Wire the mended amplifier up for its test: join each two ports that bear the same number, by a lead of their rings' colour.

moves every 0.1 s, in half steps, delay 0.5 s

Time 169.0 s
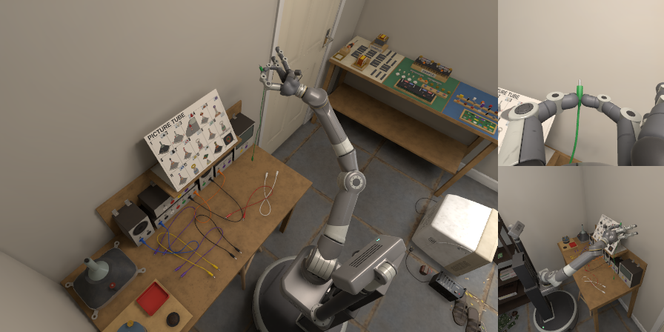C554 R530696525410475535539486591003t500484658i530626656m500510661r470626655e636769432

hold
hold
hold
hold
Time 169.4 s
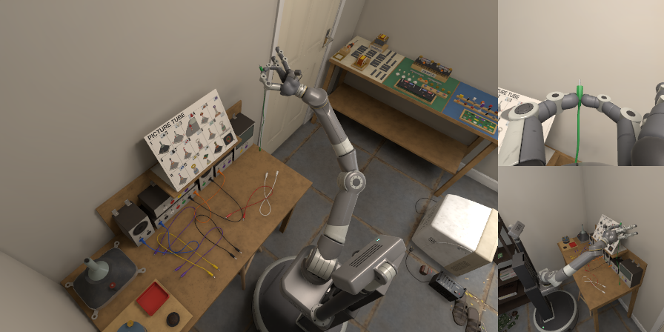C554 R530696525410475535539486591003t500484658i530626656m500510661r470626655e636769432

hold
hold
hold
hold
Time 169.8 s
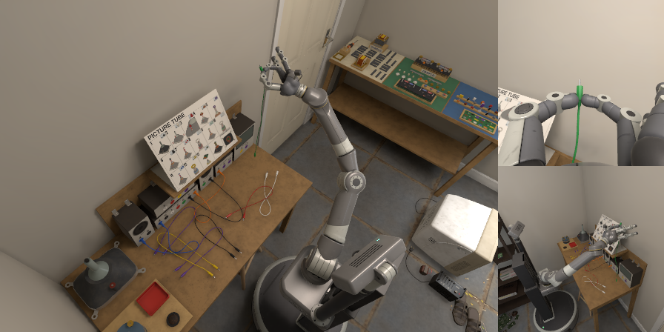C554 R530696525410475535539486591003t500484658i530626656m500510661r470626655e636769432

hold
hold
hold
hold
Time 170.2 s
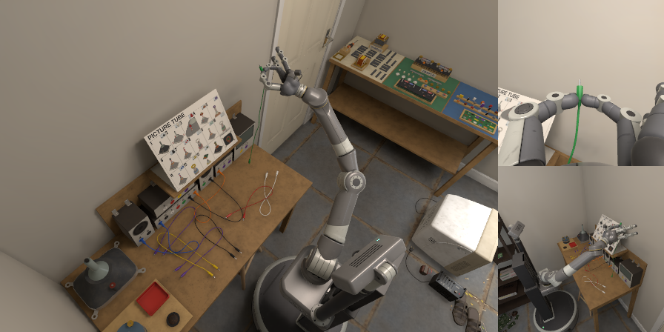C554 R530696525410475535539486591003t500484658i530626656m500510661r470626655e636769432

hold
hold
hold
hold
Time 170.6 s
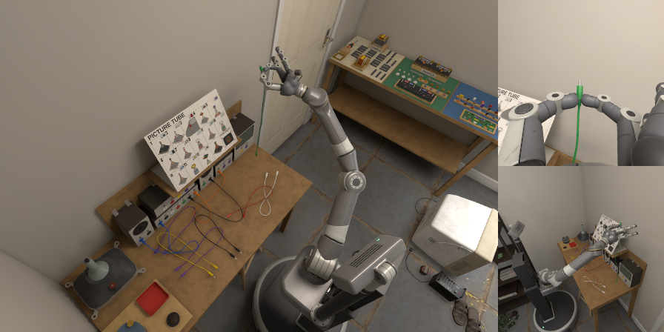C554 R530696525410475535539486591003t500484658i530626656m500510661r470626655e636769432

hold
hold
hold
hold
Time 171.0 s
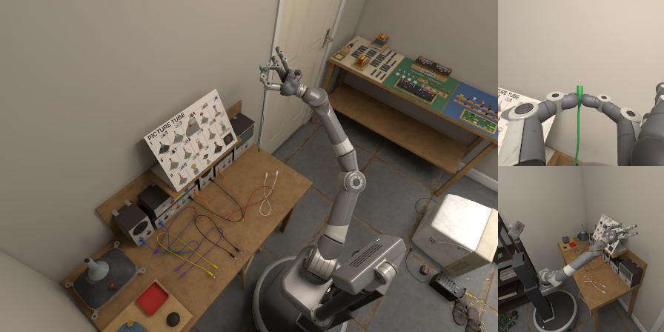C554 R530696525410475535539486591003t500484658i530626656m500510661r470626655e636769432

hold
hold
hold
hold
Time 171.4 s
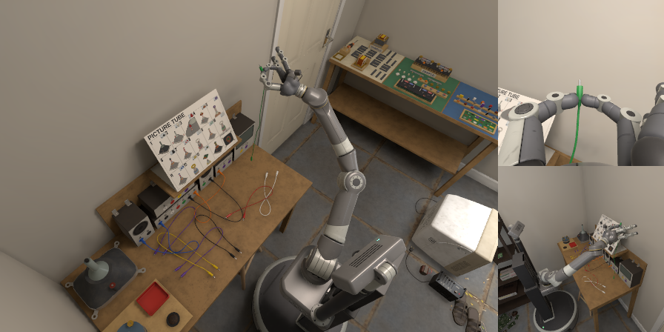C554 R530696525410475535539486591003t500484658i530626656m500510661r470626655e636769432

hold
hold
hold
hold
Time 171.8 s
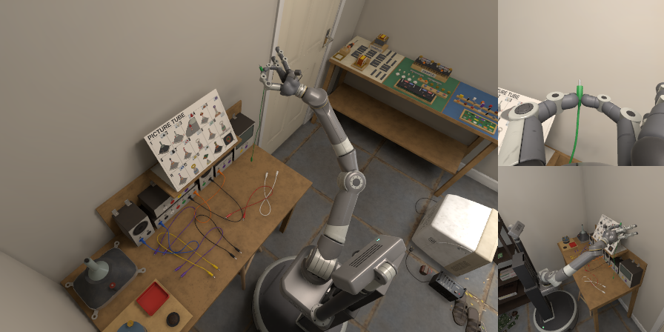C554 R530696525410475535539486591003t500484658i530626656m500510661r470626655e636769432

hold
hold
hold
hold
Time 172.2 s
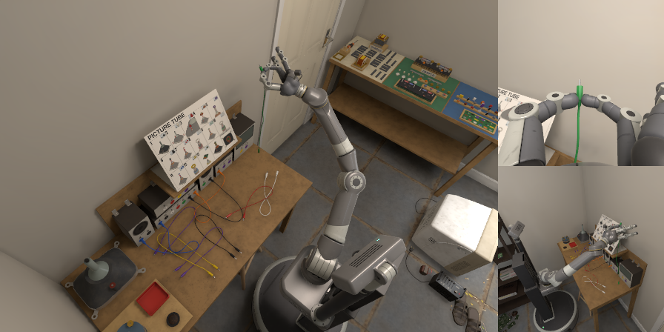C554 R530696525410475535539486591003t500484658i530626656m500510661r470626655e636769432

hold
hold
hold
hold
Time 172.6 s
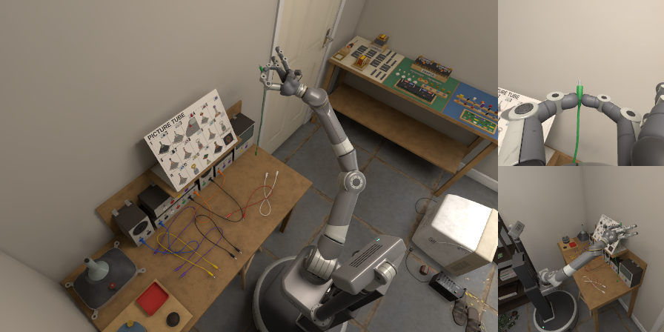C554 R530696525410475535539486591003t500484658i530626656m500510661r470626655e636769432

hold
hold
hold
hold
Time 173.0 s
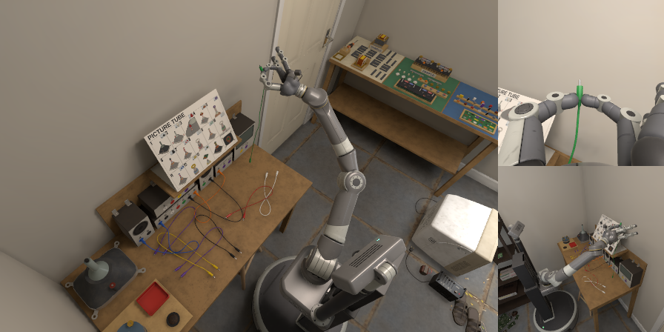C554 R530696525410475535539486591003t500484658i530626656m500510661r470626655e636769432

hold
hold
hold
hold
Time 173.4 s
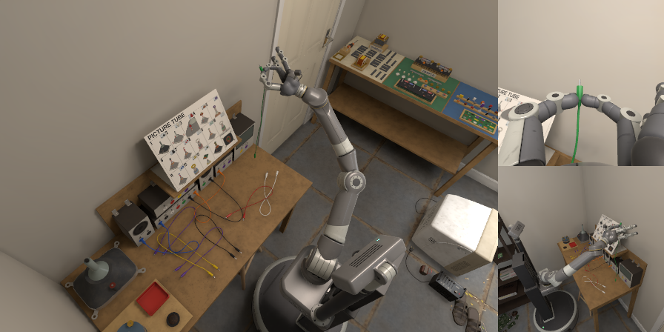C554 R530696525410475535539486591003t500484658i530626656m500510661r470626655e636769432

hold
hold
hold
hold
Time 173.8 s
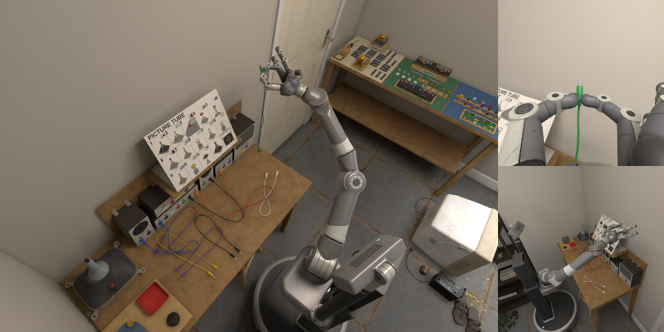C554 R530696525410475535539486591003t500484658i530626656m500510661r470626655e636769432

hold
hold
hold
hold
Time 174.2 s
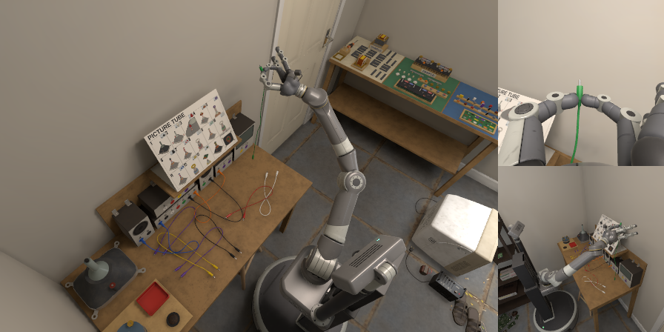C554 R530696525410475535539486591003t500484658i530626656m500510661r470626655e636769432

hold
hold
hold
hold
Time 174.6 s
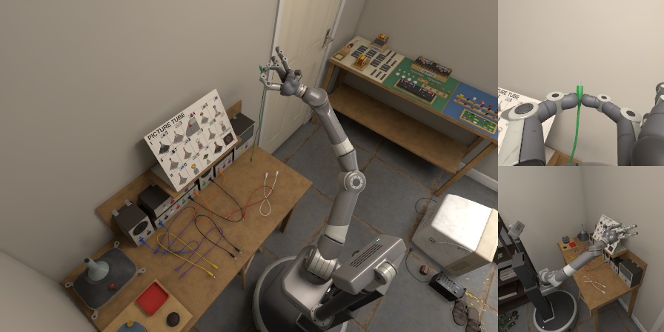C554 R530696525410475535539486591003t500484658i530626656m500510661r470626655e636769432

Re500486489
Re499476482
Re499476482
Re498476483
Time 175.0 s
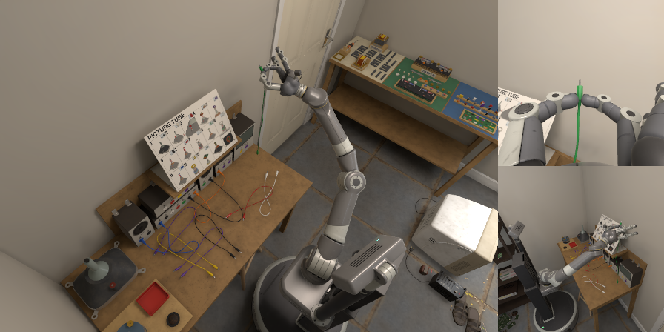C554 R530696525410475535539486591003t500484658i530626656m500510661r470626655e636769432

Re497476481
Re494476481
Re492476483
Re492478483
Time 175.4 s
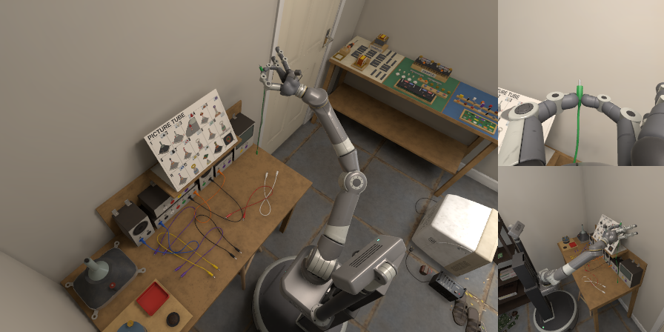C554 R530696525410475535539486591003t500484658i530626656m500510661r470626655e636766430

Re489478483
Re488476481
Re485476481
Re485476481
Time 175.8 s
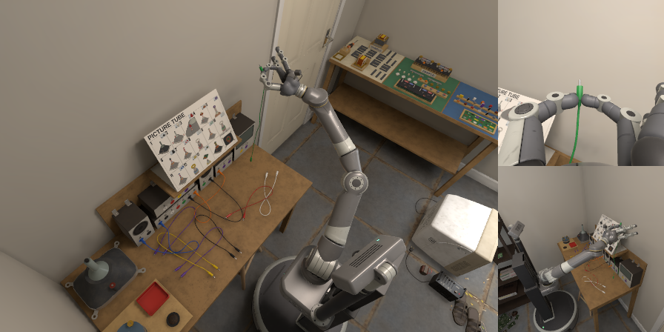C554 R530696525410475535539486591003t500484658i530626656m500510661r470626655e635761426

Re484478482
Re482478484
Re482480484
R500506500e489484485
